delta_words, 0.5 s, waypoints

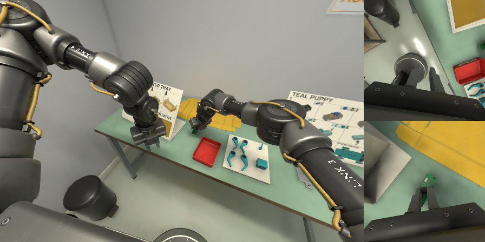R 87 561 540, -14 92 37, 94 0 35, 15. L -115 424 305, -1 100 6, 90 -2 44, 25. Base. Camera 606, 0 68 73, 100 0 0

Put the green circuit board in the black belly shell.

R right 137 up 133 near 29 cw 1 close 8 L right 1 B500500500
